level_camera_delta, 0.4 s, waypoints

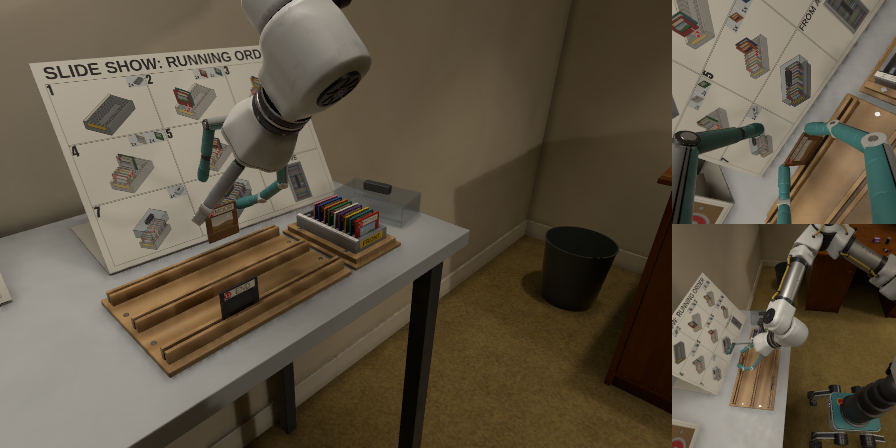R -166 253 587, -52 69 51, 49 72 -49, 57, tips 0 -34 200, 30 18 200, -31 18 200. Base. Camera 350, 0 45 89, 100 0 0

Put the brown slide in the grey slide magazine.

R560460550499500498497t500500499i498500500m503499499 B500500500
